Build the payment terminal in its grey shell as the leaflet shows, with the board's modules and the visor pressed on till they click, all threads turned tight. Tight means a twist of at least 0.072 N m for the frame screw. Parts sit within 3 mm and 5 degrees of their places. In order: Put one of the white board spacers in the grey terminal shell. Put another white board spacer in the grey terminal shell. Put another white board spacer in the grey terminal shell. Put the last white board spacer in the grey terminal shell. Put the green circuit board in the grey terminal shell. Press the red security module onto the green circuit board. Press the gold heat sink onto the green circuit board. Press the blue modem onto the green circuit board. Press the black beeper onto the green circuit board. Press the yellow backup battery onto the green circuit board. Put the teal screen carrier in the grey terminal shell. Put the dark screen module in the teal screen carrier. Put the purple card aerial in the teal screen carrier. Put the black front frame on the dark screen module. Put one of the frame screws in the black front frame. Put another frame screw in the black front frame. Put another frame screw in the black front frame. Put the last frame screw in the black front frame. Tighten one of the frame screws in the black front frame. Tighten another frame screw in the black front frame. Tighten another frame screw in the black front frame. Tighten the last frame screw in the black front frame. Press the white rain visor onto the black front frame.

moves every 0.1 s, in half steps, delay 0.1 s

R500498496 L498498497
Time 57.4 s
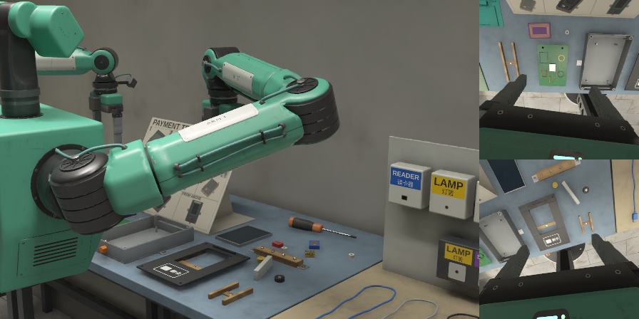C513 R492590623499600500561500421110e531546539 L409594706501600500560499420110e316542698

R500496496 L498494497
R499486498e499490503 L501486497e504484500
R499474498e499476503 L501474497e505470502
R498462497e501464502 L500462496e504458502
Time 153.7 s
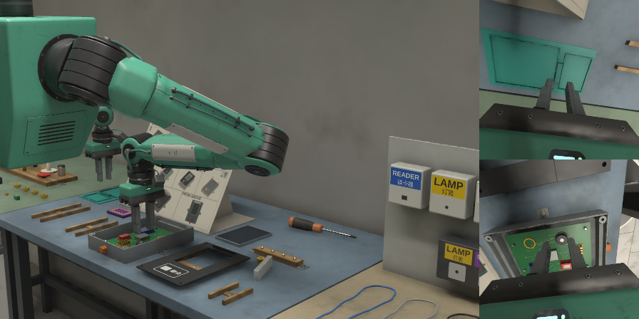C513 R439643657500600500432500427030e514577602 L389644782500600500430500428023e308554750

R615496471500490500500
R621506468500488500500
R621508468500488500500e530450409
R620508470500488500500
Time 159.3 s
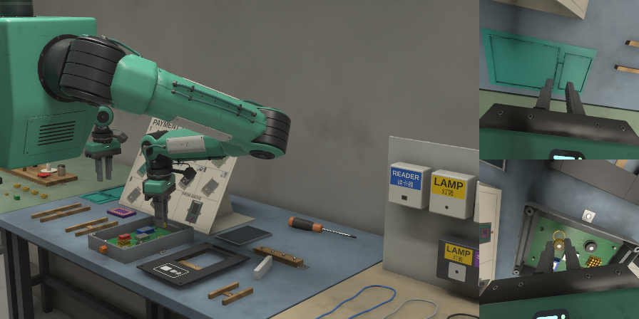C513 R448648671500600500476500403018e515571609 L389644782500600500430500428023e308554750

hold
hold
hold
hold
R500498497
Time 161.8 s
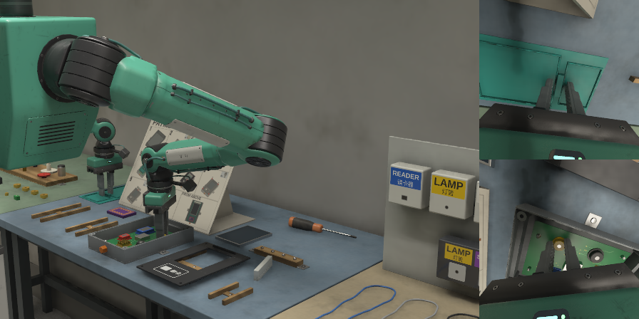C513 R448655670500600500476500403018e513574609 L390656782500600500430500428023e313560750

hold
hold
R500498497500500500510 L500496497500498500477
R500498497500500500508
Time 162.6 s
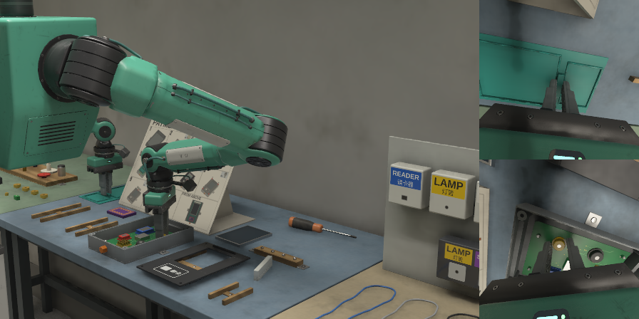C513 R448655670500600500476500403026e513574609 L390656782500600500431500428009e312560750

R507440496500496500500 L492446491
R531426495500484500500 L468440475
R561432495500470500540 L445450453
R594458494500454500540 L420470435e423460476
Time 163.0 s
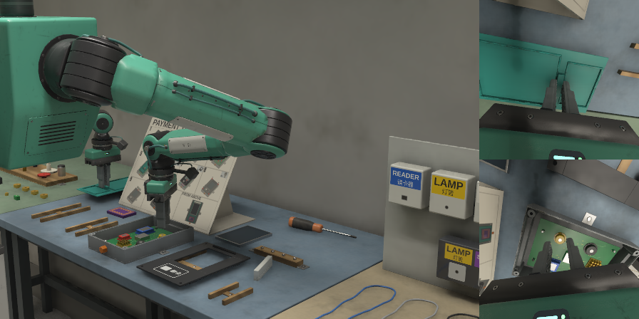C513 R451645670500600500481500402026e516568608 L387648780500600500431500428009e307556749

R619484495500444500540 L406486424
R630500495500438500540 L408494414
R632504500500436500529 L418494401
R627504512500434500500 L449494391
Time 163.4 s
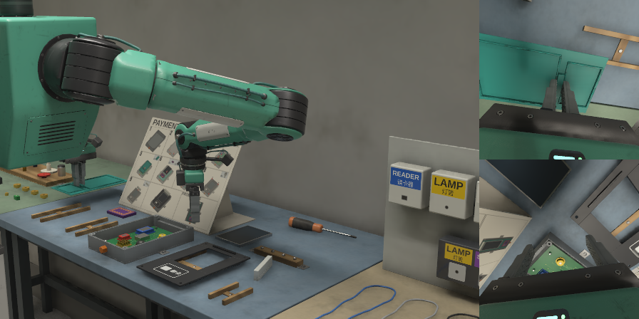C513 R474640670500600500519500402101e524557596 L369644765500600501431500428009e289547742

R621502526499436499500 L482494382
R606504537499442499500 L525496383
R586506542500452500500 L556496390
R553516530500470500500 L577496398e565546534
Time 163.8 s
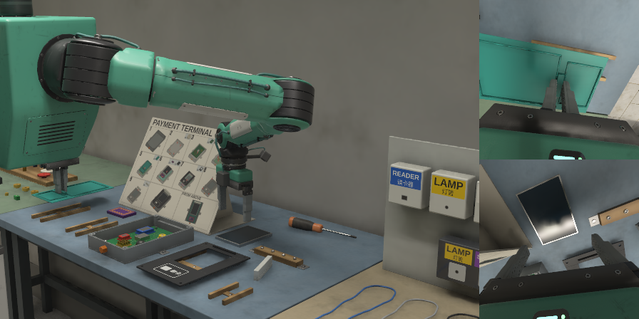C513 R499641675500600500560500420110e526552593 L365643741500600501431500428009e283545738

R522524512501486499500 L583494405
R504520502 L588492404
L588494404
R500498497500500500500 L586496405
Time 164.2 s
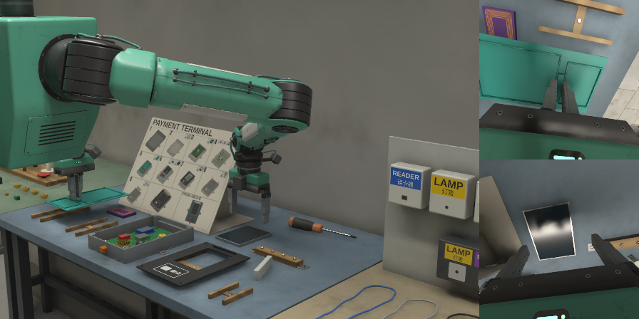C513 R507645680500600500571500429110e525553595 L382643721499600500431500428009e298556745

L588496404e623566516
L589494405500500497500e629560508
L589494405
L585496406
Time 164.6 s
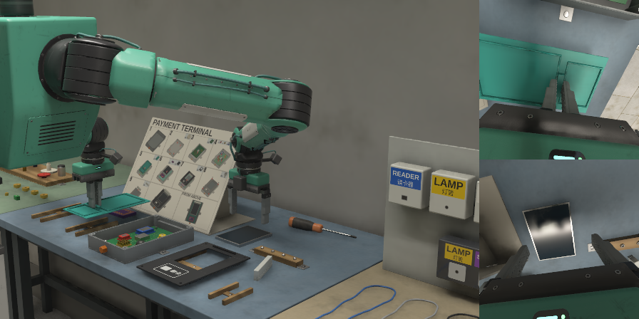C513 R507645680500600500571500429110e525553595 L401642701500600500431500428009e323570749

L585496406
L586496405
L585496409
L575494419501500499500
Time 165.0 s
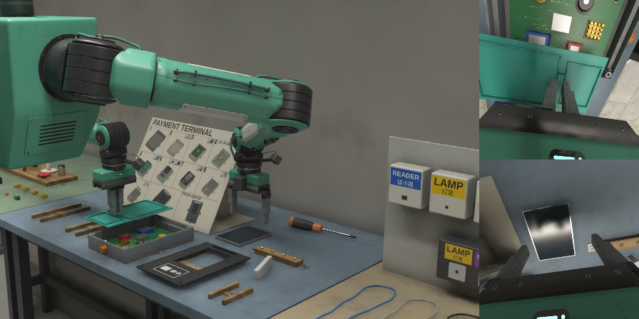C513 R507645680500600500571500429110e525553595 L419642682500600500431500428009e350583744

L563496430
L541506453
L519514477e529506484
L505512490
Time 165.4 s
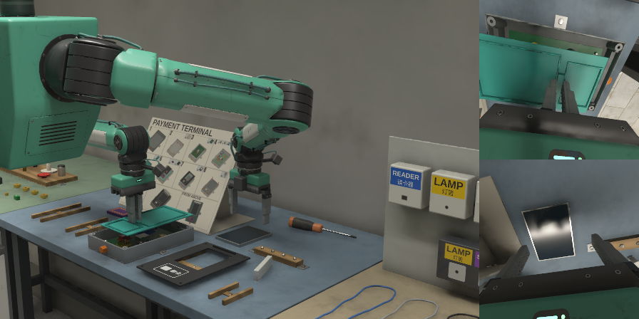C513 R507645679500600500571500429110e525553595 L433642667500600501431500428009e370589735

hold
hold
hold
L499498501
hold
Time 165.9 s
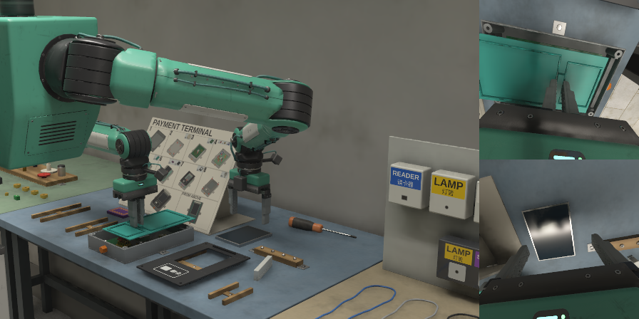C513 R507645679500600500571500429110e525553595 L434644666500600500431500428009e371589734

R494498500
hold
hold
hold
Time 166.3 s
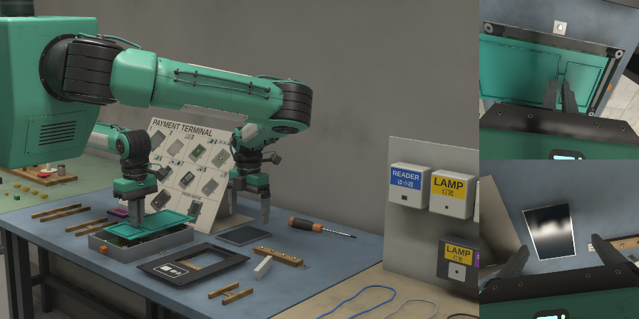C513 R506645680500600500571500429110e525553596 L434644667500600500431500428009e371589734

R491516505 L489500491
R487534510 L481502482
R484552509 L474502478
R486554508 L475502479500498500500
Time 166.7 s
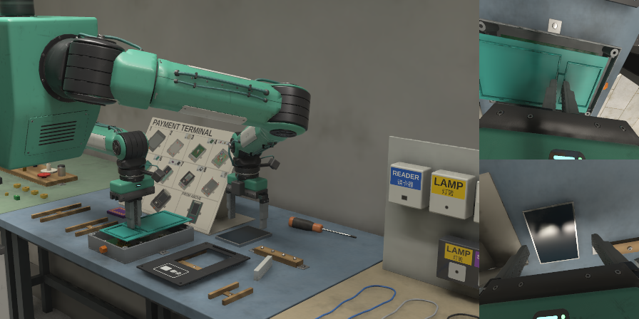C513 R505650681500600500571500429110e524555597 L431644664500600500431500428009e370590734

R491544503 L485504487
R496528501 L495506494
R499514499 L499510499
R499504499 L497512500
